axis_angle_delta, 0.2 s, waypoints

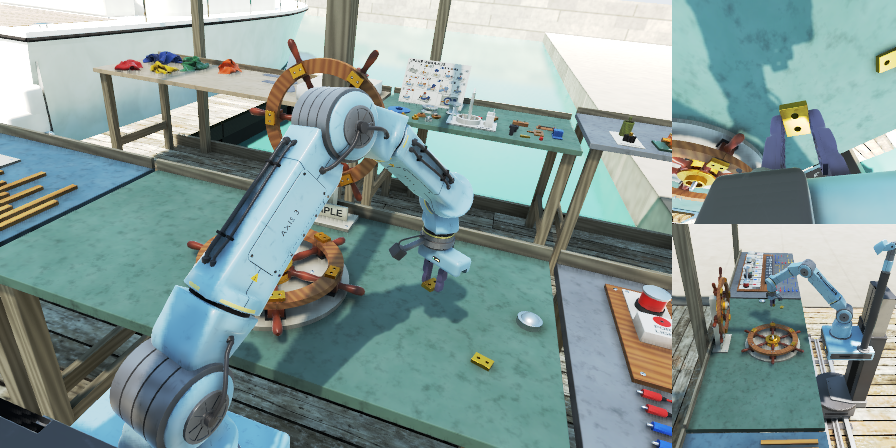R 570 -245 108, 0 0 -100, -55 -84 0, 25. Base. Camera -251 -288 651, 84 26 -48, 34 -94 8

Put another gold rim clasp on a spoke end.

position: 1.9 6.2 0.0; rotation: 0.00 0.00 -1.00 4.0; gripper: 0.0
base: 0.0 0.0 0.0
